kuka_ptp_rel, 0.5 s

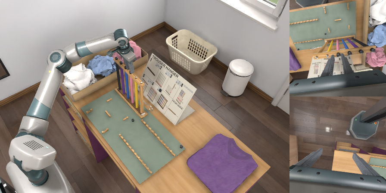R joints 31 108 -9 125 -63 100 -149, 332 -506 312, 0 0 -100, 0 100 0, 128. L joints 118 37 -103 66 104 -94 28, 742 345 365, 17 0 -98, 0 100 0, 28. Torso joints 658. Base. Camera 143 -552 1442, 39 49 -78, 79 -62 0

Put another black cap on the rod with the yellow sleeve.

R: PTP_REL {A1 -0.24, A2 -0.06, A3 0.16, A4 -0.17, A5 -0.05, A6 0.03, A7 -0.08}
L: PTP_REL {A1 -1.00, A2 8.99, A3 -1.69, A4 26.91, A5 -4.80, A6 8.96, A7 17.64}
